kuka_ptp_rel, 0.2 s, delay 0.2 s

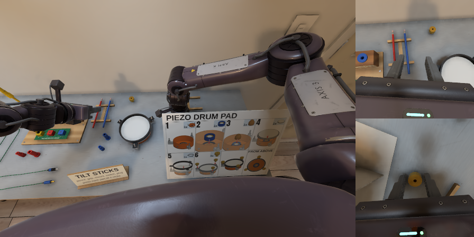R joints 92 19 -116 92 -65 1 -127, 465 -64 826, 0 0 -100, 94 34 0, 39. L joints 50 86 -62 124 -39 -20 -81, 516 295 959, 65 -18 -74, -28 -96 -1, 44. Torso joints 730. Base. Camera 124 -8 1427, 53 -8 -85, -14 -99 0

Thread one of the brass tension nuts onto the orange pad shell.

R: PTP_REL {A1 0.57, A2 0.17, A3 0.36, A4 0.52, A5 -0.52, A6 0.32, A7 0.30}
R: GRIP(19.6)
L: PTP_REL {A1 -0.16, A2 -0.11, A3 -0.10, A4 0.57, A5 0.01, A6 -0.94, A7 0.70}
